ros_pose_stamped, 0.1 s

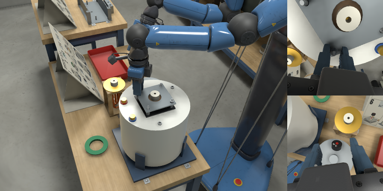R 464 -322 1013, 51 15 -85, 28 -96 0, 56. L 576 -115 1007, 0 0 -100, 72 69 0, 21. Base. Camera 955 526 1691, -38 -61 -69, -85 52 1
right_pose: {position: {x: 0.4642, y: -0.3219, z: 1.0132}, orientation: {x: -0.951, y: -0.136, z: -0.273, w: 0.039}}
right_gripper: {position: 0.0556}
left_pose: {position: {x: 0.5763, y: -0.1150, z: 1.0075}, orientation: {x: -0.391, y: -0.921, z: 0.002, w: 0.001}}
left_gripper: {position: 0.0208}
base: {forward: 0.0000, left: 0.0000, turn_left: 0.000}

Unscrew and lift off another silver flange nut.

right_pose: {position: {x: 0.4641, y: -0.3221, z: 1.0132}, orientation: {x: -0.951, y: -0.136, z: -0.274, w: 0.040}}
left_pose: {position: {x: 0.5760, y: -0.1160, z: 1.0071}, orientation: {x: -0.566, y: -0.824, z: 0.002, w: 0.001}}
left_gripper: {position: 0.0268}
